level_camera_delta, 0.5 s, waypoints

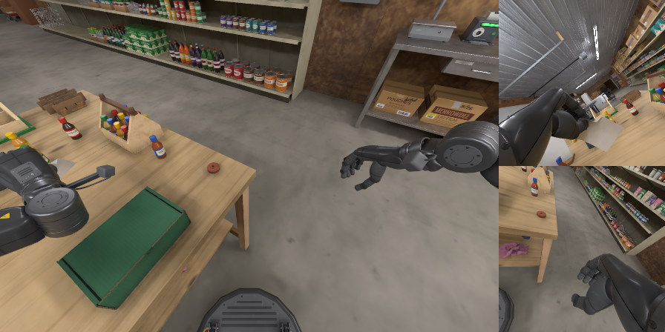R 281 399 306, -16 98 -7, -43 0 90, 30, tips 15 24 124, 21 69 125, 4 69 125, -12 70 122, -27 72 109. L -519 339 307, -66 57 49, 46 82 -34, 0, tips 15 -41 124, 21 -51 126, 4 -52 124, -13 -49 121, -28 -49 110. Base. Head 0 46. Camera 1381, 0 75 67, 100 0 0

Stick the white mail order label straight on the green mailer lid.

R500500500500500500501t500500500i500500500m500500500r500500500l500501500 L502500501500501500500t502495498i499506498m500502499r501499500l500500500 B500500500
